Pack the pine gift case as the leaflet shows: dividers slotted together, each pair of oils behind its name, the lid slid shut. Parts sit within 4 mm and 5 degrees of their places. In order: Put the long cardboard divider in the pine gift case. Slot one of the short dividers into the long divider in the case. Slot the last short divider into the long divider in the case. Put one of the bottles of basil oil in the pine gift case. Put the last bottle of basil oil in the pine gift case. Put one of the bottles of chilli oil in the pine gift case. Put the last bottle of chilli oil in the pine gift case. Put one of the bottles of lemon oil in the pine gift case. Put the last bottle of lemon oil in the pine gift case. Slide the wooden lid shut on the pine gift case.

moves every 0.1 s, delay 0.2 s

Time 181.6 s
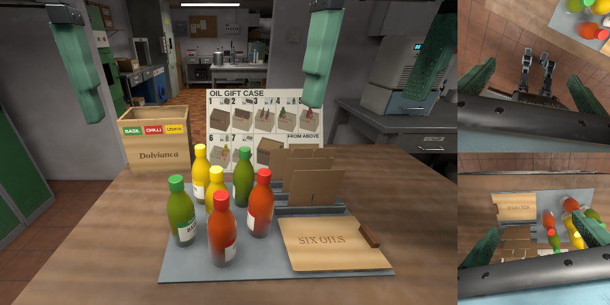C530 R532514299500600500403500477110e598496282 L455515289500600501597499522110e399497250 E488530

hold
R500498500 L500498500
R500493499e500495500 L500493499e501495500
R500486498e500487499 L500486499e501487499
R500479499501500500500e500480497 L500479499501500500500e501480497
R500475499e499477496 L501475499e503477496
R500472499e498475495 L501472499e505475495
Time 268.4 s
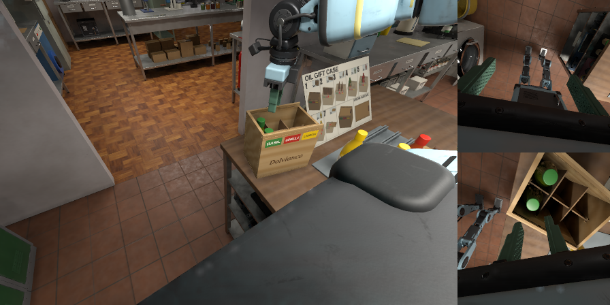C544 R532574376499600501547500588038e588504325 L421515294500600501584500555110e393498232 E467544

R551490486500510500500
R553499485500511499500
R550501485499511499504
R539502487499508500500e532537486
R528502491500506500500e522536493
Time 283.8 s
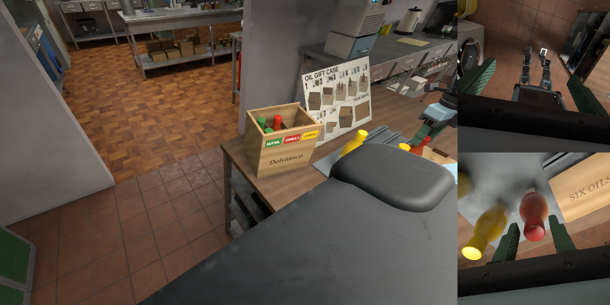C544 R649604370500600500596500529045e626530299 L421515294500600501584500555110e393497232 E467544

R500500500500500500460
R500500500500500500460
hold
hold
hold
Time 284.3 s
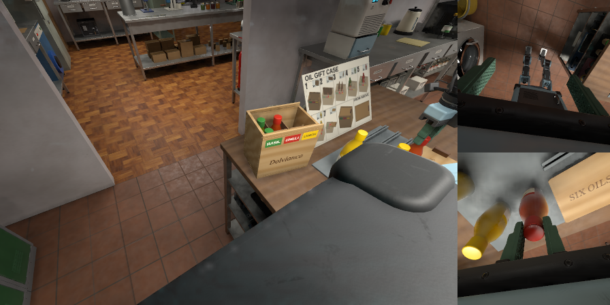C544 R649604370500600500596500529028e626530299 L421515294500600501584500555110e393497232 E467544

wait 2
R500487500
R500472500
R500460500
R499454499
R500449499
R500446500
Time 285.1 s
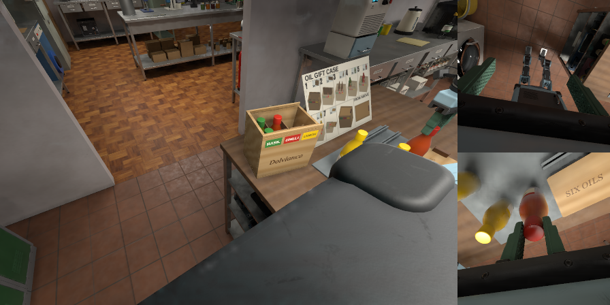C544 R649591370500600499596500530028e626526297 L421515294500600501584500555110e393497232 E467544

R499445500e496489501
R496446501e493488503
R488449502501498500500
R477455503501495500500
R464467504501492500500
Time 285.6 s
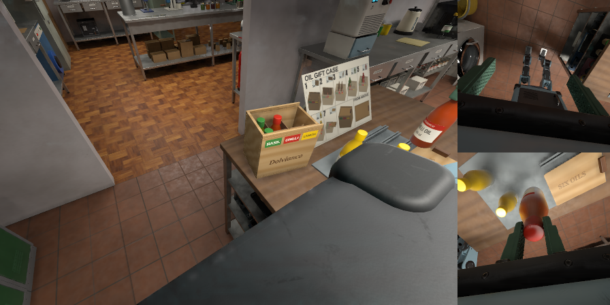C544 R648563370500600499595500530028e623519298 L421515294500600501584500555110e393497232 E467544

R453481505500490500500
R448492506500489500500
R447497507500489500500
R447498507500488501500
R446498506500488501500
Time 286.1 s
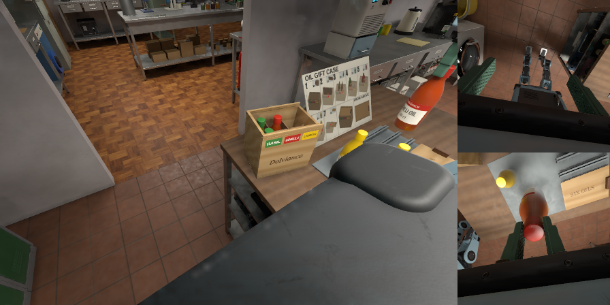C544 R626551373500600500589499546028e620511297 L421515294500600501584500555110e393497232 E467544

R446498506500488500500
R446498506500488500500
R446498506500489501500
R447499507500489501500
R447499507500488500500
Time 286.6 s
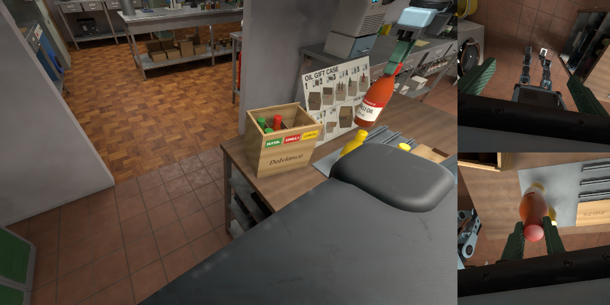C544 R596550376500600500576500564028e616507301 L421515294500600501584500555110e393497232 E467544

R446499507501488500500
R446498506501488500500
R446498506500489500500
R447498506500489500500
R450498506500489501500
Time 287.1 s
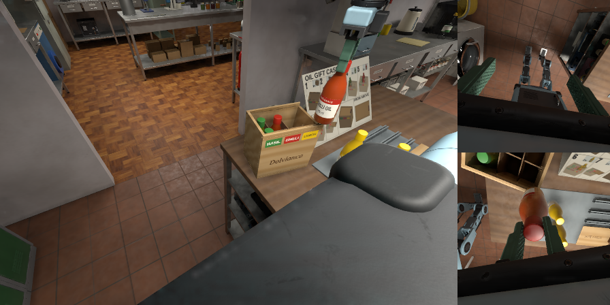C544 R567550379500600500560500580028e605501309 L421515294500600501584500555110e393497232 E467544

R460498505500491501500
R472498504500494500500
R486498502501497500500
R496498501
hold
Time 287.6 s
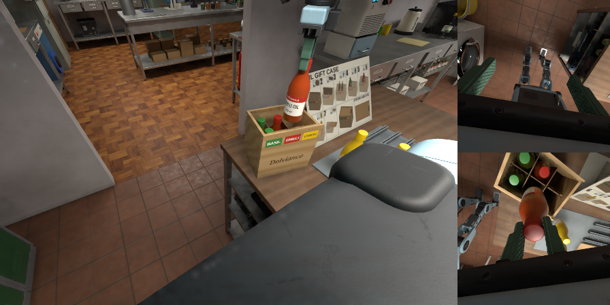C544 R546550381500600500547500588028e590495317 L421515294500600501584500555110e393497232 E467544

hold
R500509500
R499520500
R499525500499500500500
R500525500
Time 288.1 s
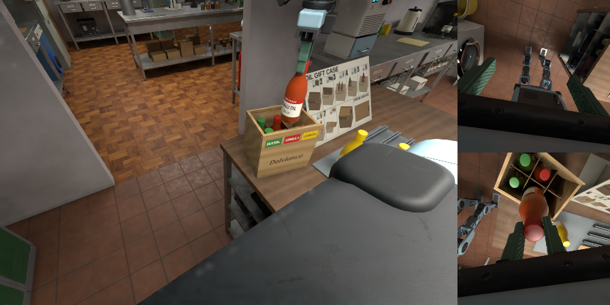C544 R546553381500600501547500588028e590496317 L421515294500600501584500555110e393497232 E467544

R500525499
R500525499
R500525499
R500526500
R500528500
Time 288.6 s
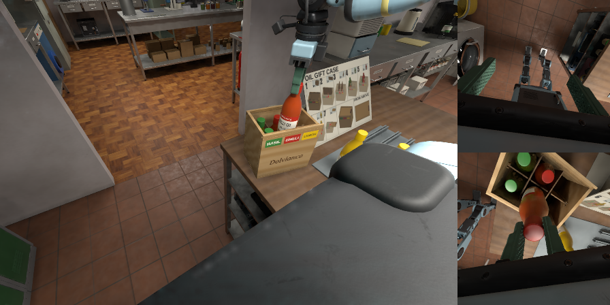C544 R545568381499600500547500588028e591500320 L421515294500600501584500555110e393497232 E467544

R500532500500499500500
R501538500
R500540500
R500535499
R500528499
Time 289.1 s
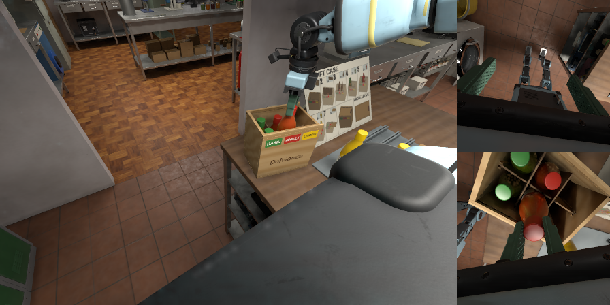C544 R546586381500600500546500589028e592506324 L421515294500600501584500555110e393497232 E467544

R500521499
R500517499
R500515500
R500514500
R500507500
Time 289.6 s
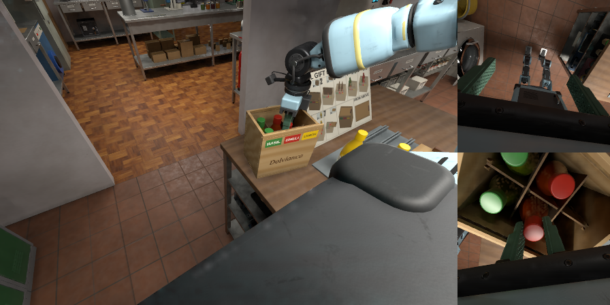C544 R546601381500600500547500588028e590511328 L421515294500600501584500555110e393497232 E467544

hold
R500500499
hold
R500499500
hold
hold
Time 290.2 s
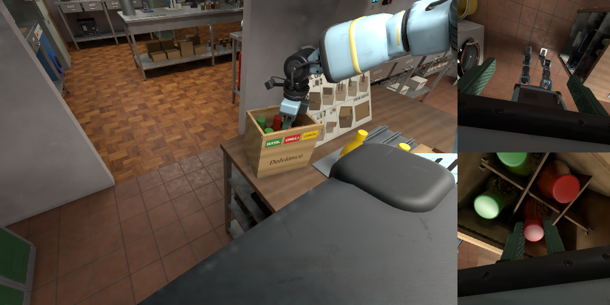C544 R546603381500600500547500588028e589512329 L421515294500600501584500555110e393497232 E467544

hold
R500500500500500500515
R500500500500500500505
hold
hold
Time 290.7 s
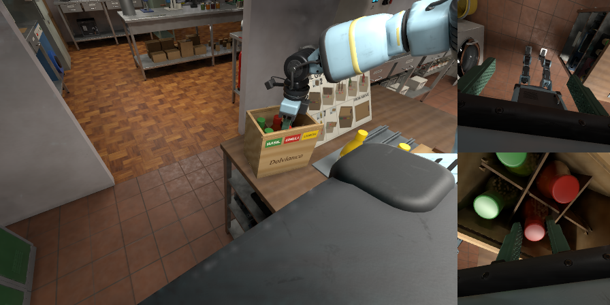C544 R546603382499600500547500588042e589512329 L421515294500600501584500555110e393497232 E467544

hold
hold
hold
hold
R500485500
R500468499
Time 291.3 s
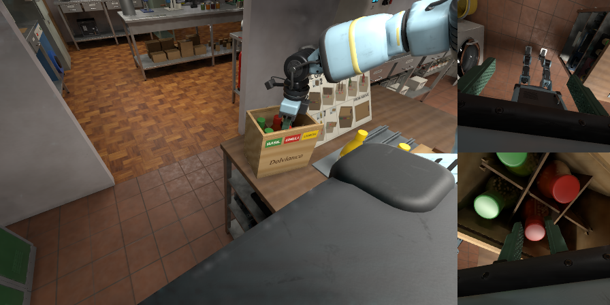C544 R546603381500600500547500588033e589512329 L421515294500600501584500555110e393497232 E467544

R500455499
R500449499
R501447500500501500500
R506448500500503499503
R517453498499507499500
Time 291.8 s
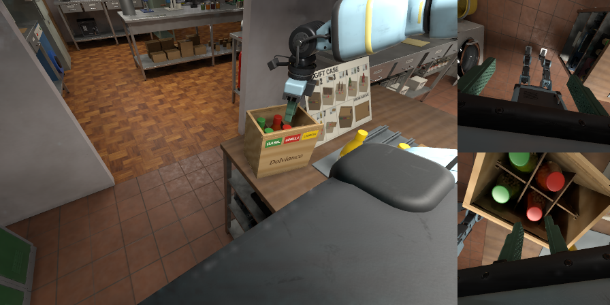C544 R545586381499600500546500589033e592506324 L421515294500600501584500555110e393497232 E467544

R530461496499511500504
R540477495500515500500
R546492496500518500504
R548500495500519500500
R547502495500518499504
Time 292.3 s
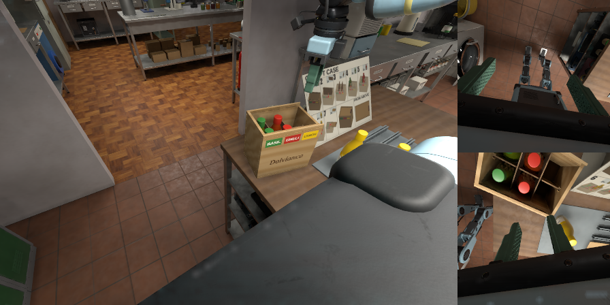C544 R557563380500600500560500580040e599501315 L421515294500600501584499555110e393497232 E467544

R547502495500518499500
R547502495500518499504
R547502495500518500500
R547505495500518500503
R543516495500517499500
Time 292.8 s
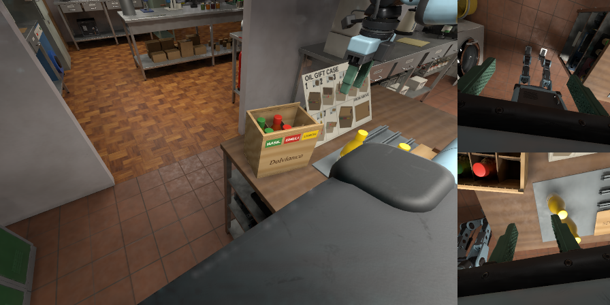C544 R583564377500600500584500555052e612506306 L421515294500600501584499555110e393497232 E467544

R536529496499514499500
R522541498500508499500
R509546500500503499500
R501540500
R500529500500500500500
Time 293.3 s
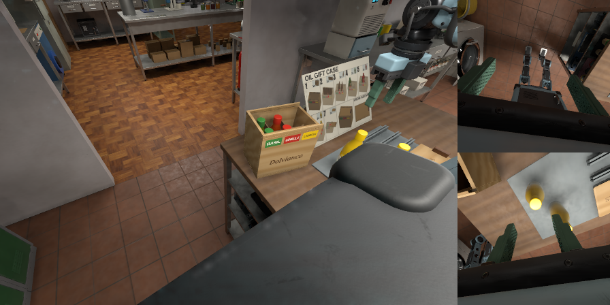C544 R603576375500600500595500530055e619511300 L421515294500600501584499555110e393497232 E467544

R500515500
hold
hold
hold
R500511498500500500491
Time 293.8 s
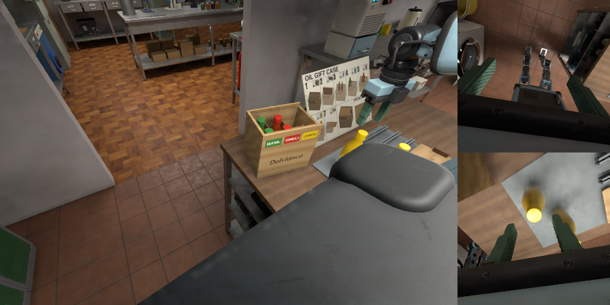C544 R604589375500600500596500529055e620516302 L421515294500600501584500555110e393497232 E467544

R500522497500500500490
R500526498
R500524499
R500522500
R500519500
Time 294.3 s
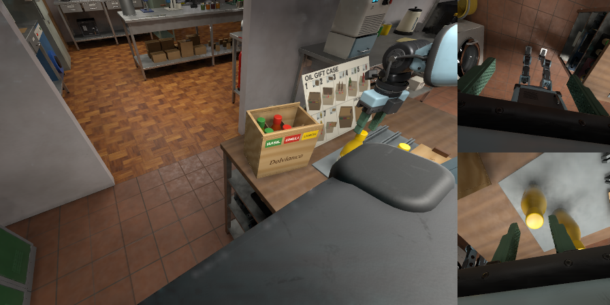C544 R604598374500600500596500529045e620518303 L421515294500600501584500555110e393497232 E467544

R500512500
hold
hold
R500499500500500500460
R500499500500500500460
R500500500500500500460
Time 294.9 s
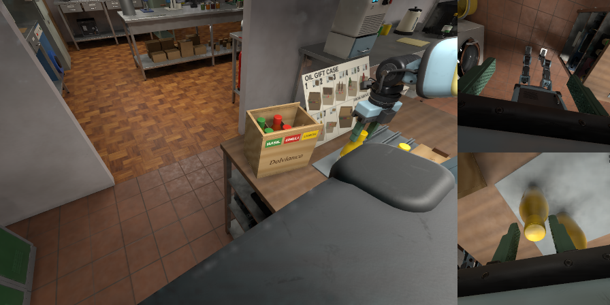C544 R604604374500600500596500529045e621521304 L421515294500600501584500555110e393497232 E467544

R500500500500500500469
hold
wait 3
R499487500
R499473500
R500460501501500500500
